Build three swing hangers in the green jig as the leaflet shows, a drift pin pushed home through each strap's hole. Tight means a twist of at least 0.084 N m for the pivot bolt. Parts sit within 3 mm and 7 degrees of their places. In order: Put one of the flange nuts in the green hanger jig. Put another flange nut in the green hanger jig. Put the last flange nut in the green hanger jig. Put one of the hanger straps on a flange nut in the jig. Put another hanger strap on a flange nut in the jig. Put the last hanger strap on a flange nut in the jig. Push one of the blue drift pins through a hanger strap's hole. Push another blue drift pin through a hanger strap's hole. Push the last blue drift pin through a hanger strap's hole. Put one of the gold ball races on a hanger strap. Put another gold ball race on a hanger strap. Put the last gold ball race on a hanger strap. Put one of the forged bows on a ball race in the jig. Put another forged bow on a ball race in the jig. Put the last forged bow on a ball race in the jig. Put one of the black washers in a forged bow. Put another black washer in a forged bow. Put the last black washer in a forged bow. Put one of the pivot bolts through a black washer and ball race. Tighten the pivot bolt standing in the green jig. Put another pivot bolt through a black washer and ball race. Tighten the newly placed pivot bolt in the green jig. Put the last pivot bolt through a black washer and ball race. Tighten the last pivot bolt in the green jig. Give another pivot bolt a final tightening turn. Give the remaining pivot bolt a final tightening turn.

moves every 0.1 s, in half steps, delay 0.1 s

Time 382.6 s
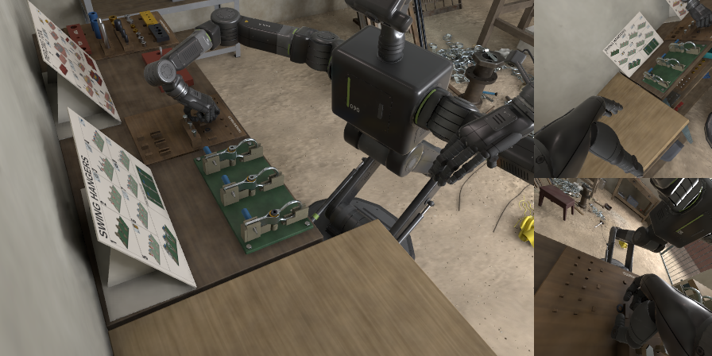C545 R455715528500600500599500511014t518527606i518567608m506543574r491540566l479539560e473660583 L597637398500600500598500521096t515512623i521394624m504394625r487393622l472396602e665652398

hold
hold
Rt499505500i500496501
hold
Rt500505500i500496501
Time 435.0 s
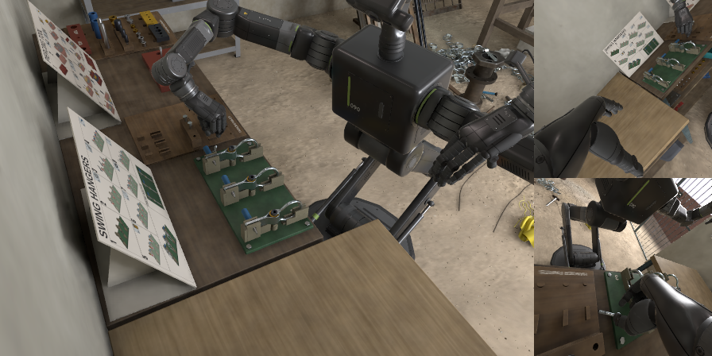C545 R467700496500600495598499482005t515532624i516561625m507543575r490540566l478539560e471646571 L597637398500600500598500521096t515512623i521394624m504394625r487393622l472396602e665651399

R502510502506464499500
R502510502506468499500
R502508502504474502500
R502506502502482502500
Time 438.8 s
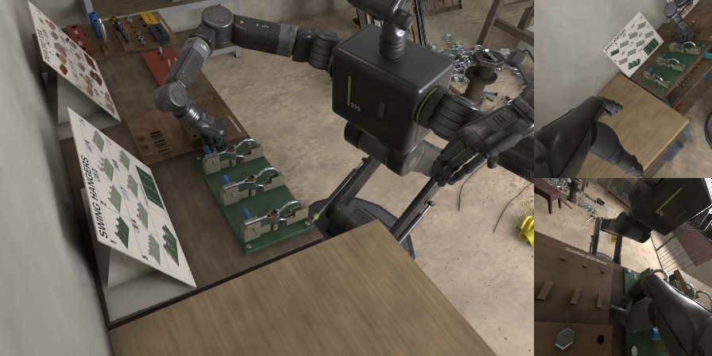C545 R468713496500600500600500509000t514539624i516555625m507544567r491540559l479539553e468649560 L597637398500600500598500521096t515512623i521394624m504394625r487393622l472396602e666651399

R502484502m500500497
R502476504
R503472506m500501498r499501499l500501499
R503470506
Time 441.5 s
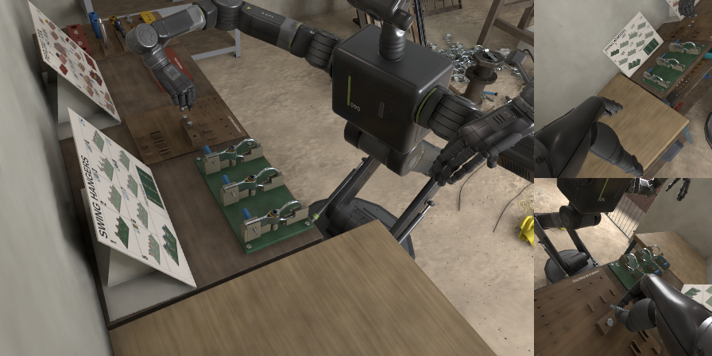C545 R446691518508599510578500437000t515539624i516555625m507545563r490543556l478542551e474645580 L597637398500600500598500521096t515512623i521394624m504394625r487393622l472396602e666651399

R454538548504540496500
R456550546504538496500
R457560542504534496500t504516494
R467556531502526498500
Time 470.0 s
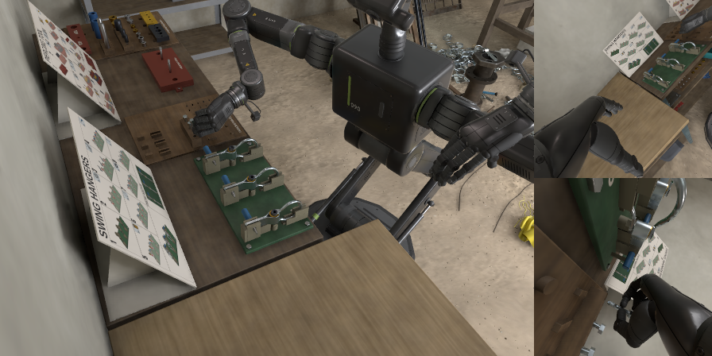C545 R451698501406534501500501400000t519536607i520553608m506545563r490543557l478542551e482660599 L597637398500600500598500521096t515512623i521394624m504394625r487393622l472396602e666651399

R496498498500530500500
R494500497500538502500i500495497
R494500497500540500500t500506497i500494496r500500499
R496498496500538500500t500507496
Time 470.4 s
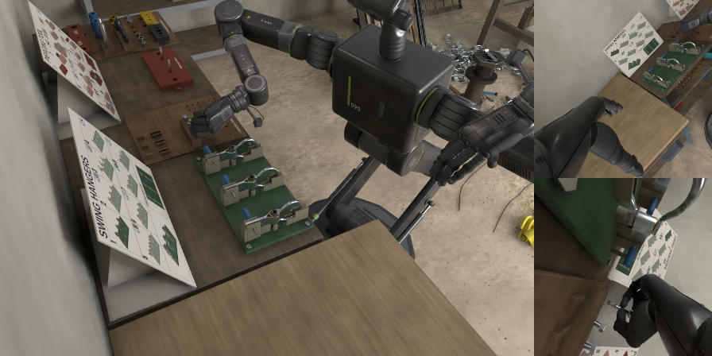C545 R450698501408533519480500402000t519535607i519553608m506545563r490543557l478542551e476657589 L597637398500600500598500521096t515512623i521394624m504394625r487393622l472396602e666651399

R496498498500536500500t500508496i501493496
R498498500500524502500t500507496i501494496m500500499
Rt500508496i501493496
Rt500507496i501494496
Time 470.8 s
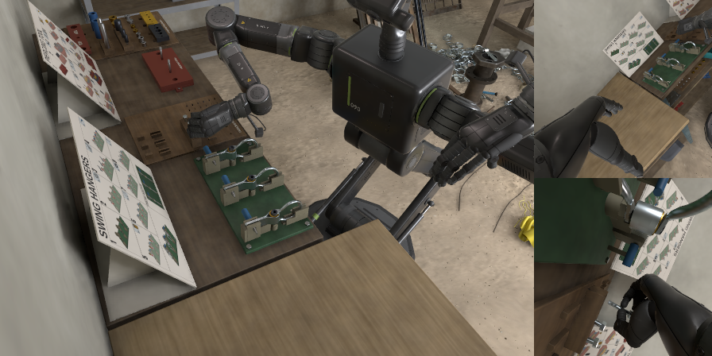C545 R449698501413533537460500408000t519535607i519553608m507545563r490543556l478542551e470656574 L597637398500600500598500521096t515512623i521394624m504394625r487393622l472396602e666651399

R500498504t500505497i501496497
Rm500500501
hold
hold
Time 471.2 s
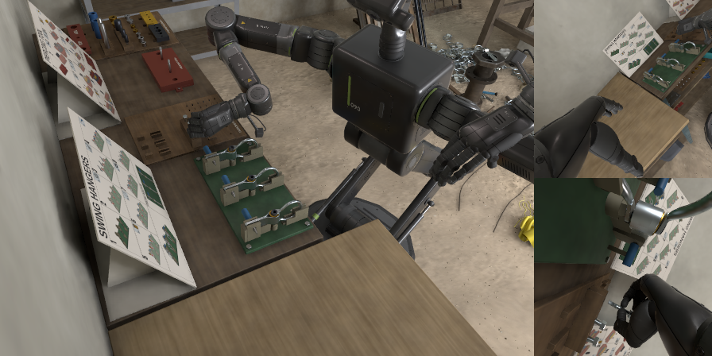C545 R449698502413533537460500408000t519536606i519553608m507545563r490543556l478542551e470656574 L597637398500600500598500521096t515512623i521394624m504394625r487393622l472396602e666651399

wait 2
R502502502
R504504504
R506506503
R506506503
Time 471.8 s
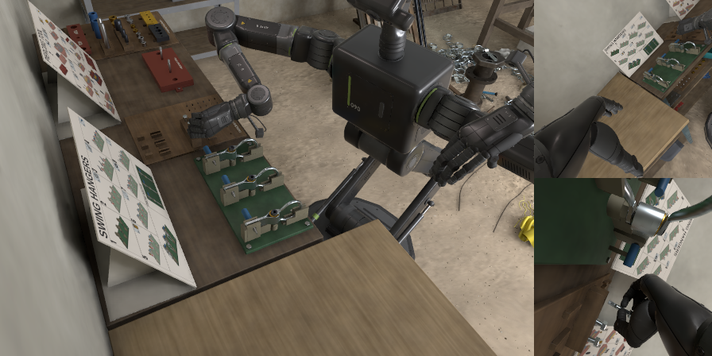C545 R450698502413533537460500408000t519536606i519553608m507545563r490543556l478542551e470656574 L597637398500600500598500521096t515512623i521394624m504394625r487393622l472396602e666651399

hold
hold
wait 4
R500502502
R500504502
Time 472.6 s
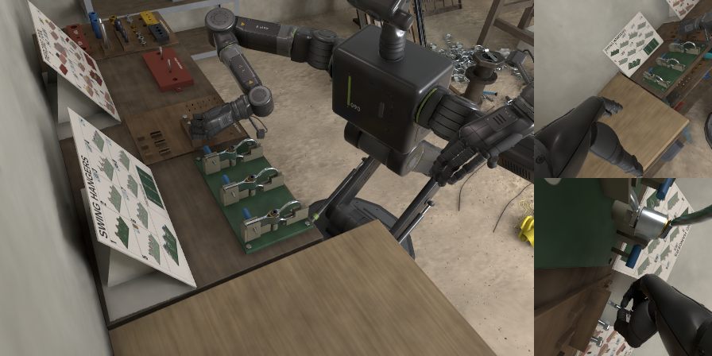C545 R450699502413533537460500408000t519536606i519553608m507545563r490543556l478542551e470657573 L597637398500600500598500521096t515512623i521394624m504394625r487393622l472396602e666651399

R500508502
R500506502
hold
hold
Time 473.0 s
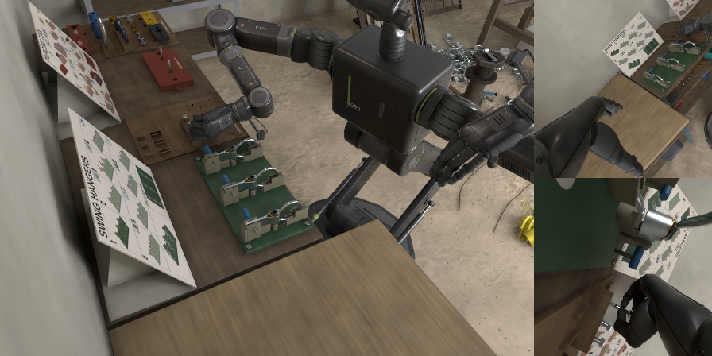C545 R450701502413533538460500408000t519536606i519553608m507545563r490543556l478542551e470658573 L597637398500600500598500521096t515512623i521394624m504394625r487393622l472396602e666651399

hold
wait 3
R502504500500492500500
R502508500500484498500
R504512504500478498500
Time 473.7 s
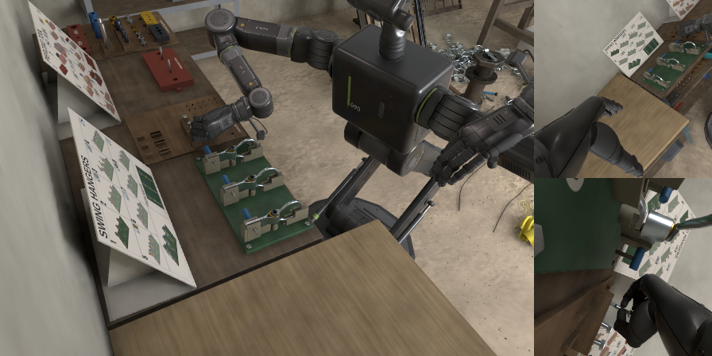C545 R451701502412533534464500407000t519536606i519553608m507545563r490543556l478542551e470658574 L597637398500600500598500521096t515512623i521394624m504394625r487393622l472396602e666651399

R502510504498476500500
R502510502500478500500
R502508502500480500500
R502506502500486500500
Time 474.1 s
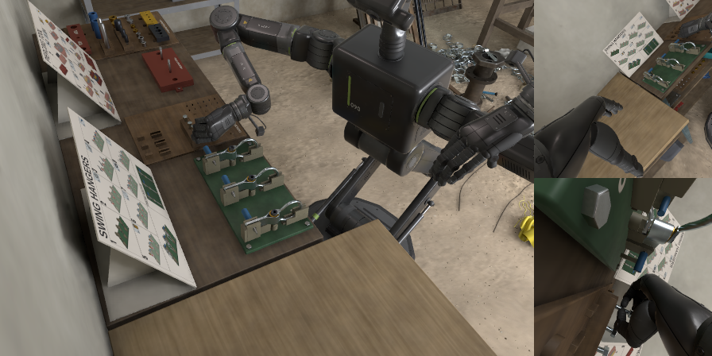C545 R451704501408533521478501402000t519536606i519553608m507545563r490543556l478542551e473659583 L597637398500600500598500521096t515512623i521394624m504394625r487393622l472396602e666651399

R500504502498492500500
R500502500
R500500500500498500500
hold
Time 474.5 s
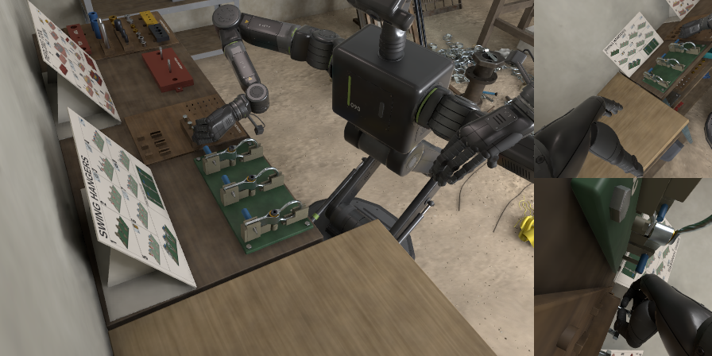C545 R451705501407533515484500401000t519536606i519553608m507545563r490543556l478542551e475660587 L597637398500600500598500521096t515512623i521394624m504394625r487393622l472396602e666651399

hold
Rt499503498i500497498
Rt500501499i500499499
Rt500499500i500501500
Rt500498500
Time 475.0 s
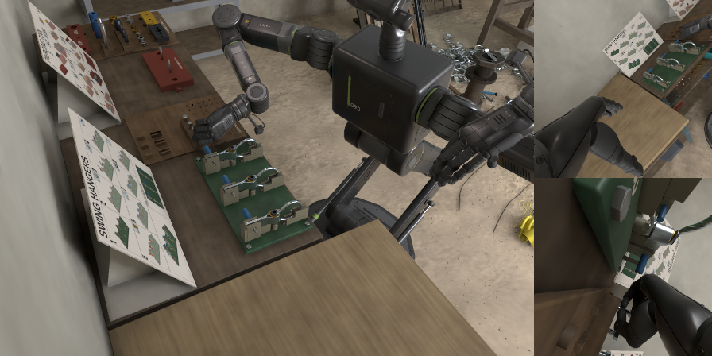C545 R451705501407533515484500401000t518535606i519553608m507545563r490543556l478542551e475660587 L597637398500600500598500521096t515512623i521394624m504394625r487393622l472396602e666651399

R500500502t500497500i500502500
Rt500496500i499506500m500499502r500499501l500499501
Rt500493502i499510500m500499504r500499504l500500502
Rt499495501i499509500m500500506l501498505
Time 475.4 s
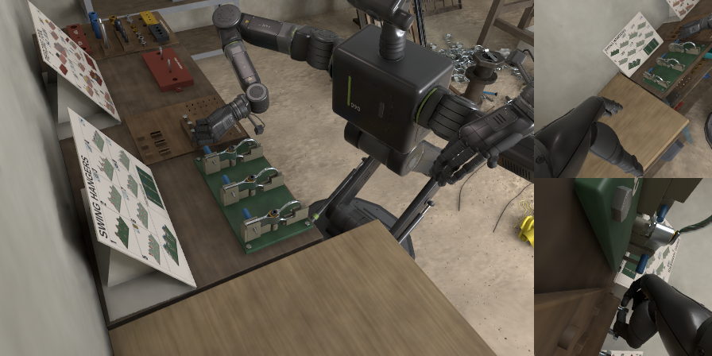C545 R451705501407533515484500401003t519533606i519556608m507545564r490543556l478542551e475660587 L597637398500600500598500521096t515512623i521394624m504394625r487393622l472396602e666651399

Rt499498500m500500506r500497504l500499503
Rt499501499m500500506r500499505l501497504
Rm500499504r500499505l501498503
Rm500499503l501499503
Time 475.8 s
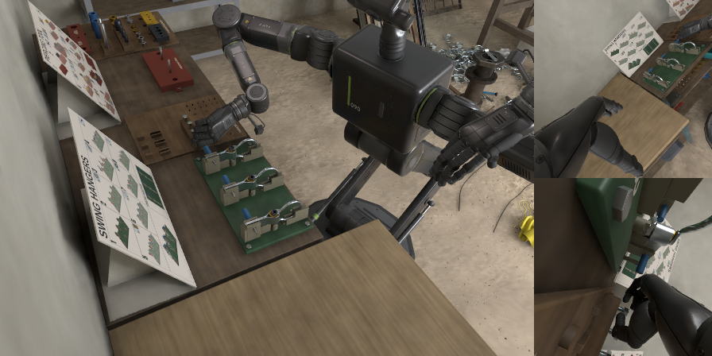C545 R451705501407533515484500401011t518529607i518565608m507544571r490540562l478540555e475660587 L597637398500600500598500521096t515512623i521394624m504394625r487393622l472396602e666651399

Rr500500502
hold
Rr500500501l500501501
hold
Rl500500501
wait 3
R514484499
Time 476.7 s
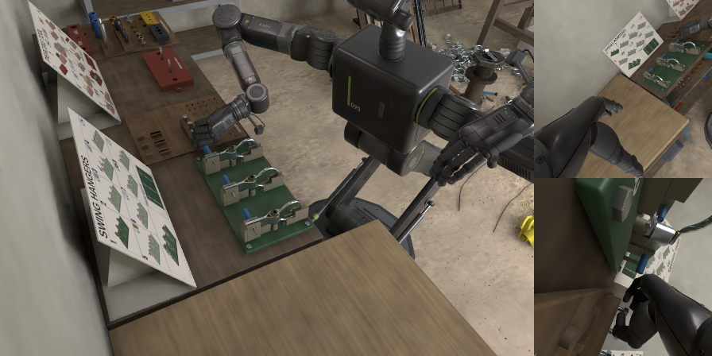C545 R451705501407533515484500401010t517529606i518565608m507543574r490540566l478539560e475660587 L597637398500600500598500521096t515512623i521394624m504394625r487393622l472396602e666651399

R526470496
R524460496
R508462497
R498474498
